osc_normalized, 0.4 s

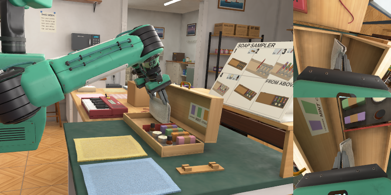R 686 146 148, 44 0 -90, -90 1 -44, 4. L 686 314 146, 44 -1 -90, 90 -1 44, 5. Base. Camera 153 -957 379, 36 92 -17, 93 -36 5

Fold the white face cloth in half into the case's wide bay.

[-0.077, 0.003, -0.133, 0.000, 0.000, 0.000, 0.96, -0.076, 0.002, -0.131, 0.000, 0.000, 0.000, 0.94, 0.000, 0.000, 0.000]
